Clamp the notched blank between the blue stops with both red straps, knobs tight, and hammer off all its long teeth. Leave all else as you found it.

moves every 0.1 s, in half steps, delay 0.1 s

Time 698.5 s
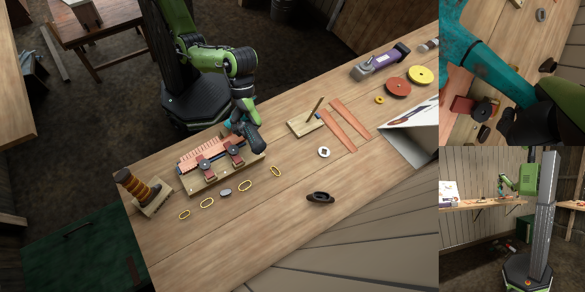C565 R501670326448556435581557484000t534565602i521542563m505539566r490537565e471654412

R493504494496496501500m500510498
R490506491
hold
hold
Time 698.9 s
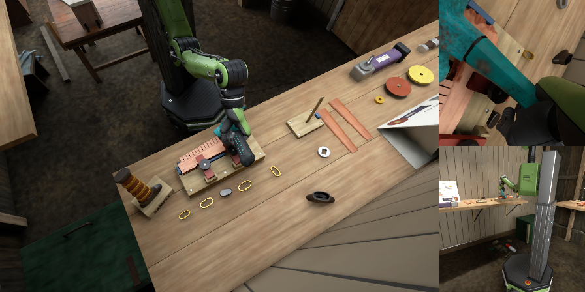C565 R502669327448557437581556483000t534565602i521542563m505539565r490537561e471654412

R495506494497492503500i500505494r499505488
R501500498498494501500
R516488511502498494500
R536470525508504486500i499505494m500510498
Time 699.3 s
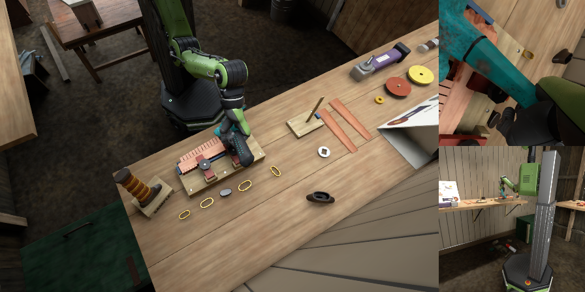C565 R502669327448557437581556483000t534565602i521542563m505539565r490537561e471655412

R564444546515512477500
R583424566520516473500r499506490
R588410577523518469500
R582406578525520472500
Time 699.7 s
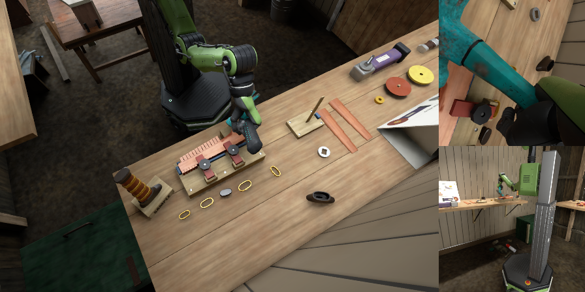C565 R515659337452571448587544479000t534565602i520542563m506539564r490537559e481647414

R572408573524520474500
R562418566523516480500
R547434553519512485500
R531452536514508489500
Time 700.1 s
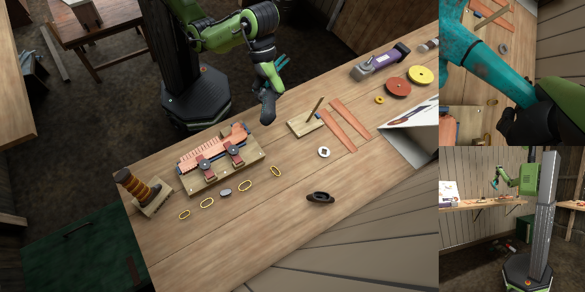C565 R528643352459584464590533473000t534565602i520542563m506539564r490537559e490636416

R518474518r500507490
R486522475496492505500
R423614394473468530500r500507491
R352690330452448557500
